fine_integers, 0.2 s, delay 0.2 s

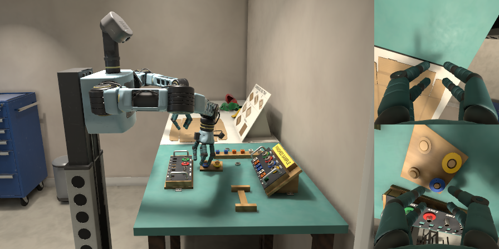R 418 -27 48, -16 -8 -98, 44 -90 0, 41, tips 19 -29 131, 19 29 131, -19 29 131, -19 -29 131. L 317 309 111, 0 0 -100, -95 -30 0, 24, tips 19 20 131, 19 -20 131, -19 -20 131, -19 19 131. Base. Camera 394 -1336 561, -3 97 -26, 100 2 -3
41757,-2699,4785,30093,6947,-2689,4127,1850,-2888,13083,1857,2859,13095,-1857,2904,13132,-1857,-2894,13119,31747,30865,11079,-25330,18538,-18,2420,1851,2032,13061,1857,-2008,13136,-1857,-2008,13092,-1857,1928,13067,0,0,0

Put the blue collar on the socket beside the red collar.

41878,-2918,2821,30090,6963,-2681,4162,1850,-2906,13085,1857,2885,13097,-1857,2928,13135,-1857,-2920,13122,31762,30869,11076,-25330,18538,-25,2472,1851,2036,13058,1857,-2000,13141,-1857,-2013,13087,-1857,1923,13042,11,-20,-2
